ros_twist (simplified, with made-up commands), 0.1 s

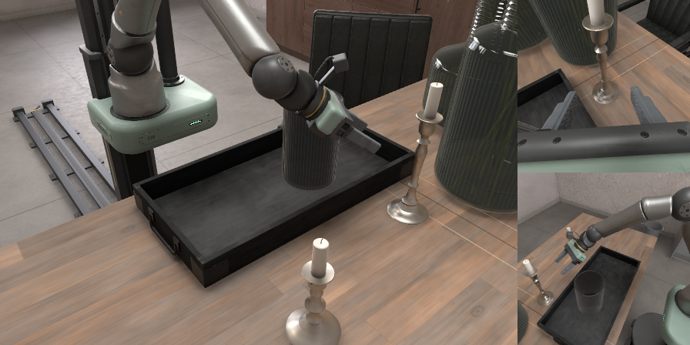R 675 203 206, 42 70 -58, 86 -51 0, 72. Camera 1159 -415 648, -66 49 -57, 60 80 -1

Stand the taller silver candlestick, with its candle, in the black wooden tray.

twist: {linear: {x: 0.091, y: 0.166, z: -0.064}, angular: {x: 0.23, y: -0.17, z: 0.24}}
gripper: {position: 0.072}
